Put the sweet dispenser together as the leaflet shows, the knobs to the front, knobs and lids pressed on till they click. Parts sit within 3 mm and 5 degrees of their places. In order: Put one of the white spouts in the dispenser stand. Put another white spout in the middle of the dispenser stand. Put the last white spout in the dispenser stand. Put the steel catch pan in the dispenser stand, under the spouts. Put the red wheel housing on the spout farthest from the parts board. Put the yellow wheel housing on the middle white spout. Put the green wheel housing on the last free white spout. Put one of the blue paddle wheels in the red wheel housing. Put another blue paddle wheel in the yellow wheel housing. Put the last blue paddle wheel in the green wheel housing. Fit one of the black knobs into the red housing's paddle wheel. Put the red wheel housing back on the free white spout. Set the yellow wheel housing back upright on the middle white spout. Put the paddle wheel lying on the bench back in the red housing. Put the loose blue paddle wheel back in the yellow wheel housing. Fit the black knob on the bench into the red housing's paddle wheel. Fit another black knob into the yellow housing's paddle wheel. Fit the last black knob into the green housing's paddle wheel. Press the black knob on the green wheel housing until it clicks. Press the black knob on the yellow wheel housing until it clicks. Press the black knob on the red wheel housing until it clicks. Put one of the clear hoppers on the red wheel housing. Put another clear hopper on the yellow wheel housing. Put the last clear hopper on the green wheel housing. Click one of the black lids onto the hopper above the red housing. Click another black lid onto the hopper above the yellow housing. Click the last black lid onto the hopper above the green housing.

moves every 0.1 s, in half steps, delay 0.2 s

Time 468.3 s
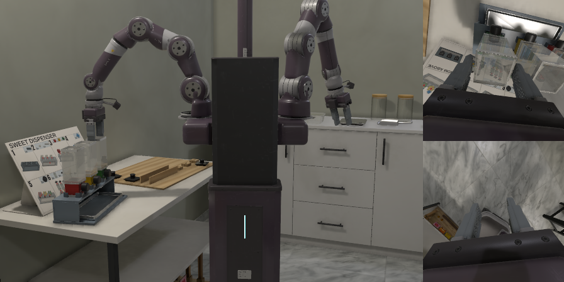C511 R639582750529595511565489425048e599468718 L387589711499600500482500402071e437483707

L509440520
L514444542500498500472
L523472571500494503500
L529504593500490503500
L531532599501486504500
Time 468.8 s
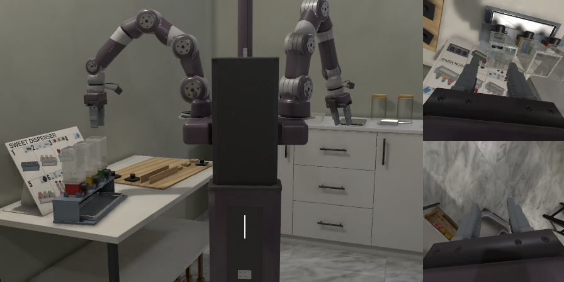C511 R639582750529595511565489425048e599468718 L389576720498600500484499401043e445477710

L530546595501484504500
L529554590501484507500
L527560589501484507500
L526566585501482507500
L524568583503482508500
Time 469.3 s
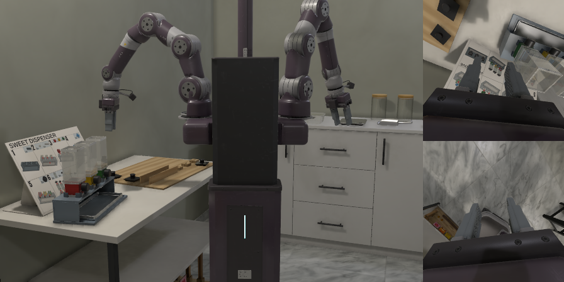C511 R639582750529595511565489425048e599468718 L397588744493600498498498400043e444481723

L524572581503482508500
L526574576503482508500
L524578575501482507500
L523580571501482507500
L520584565501484507500
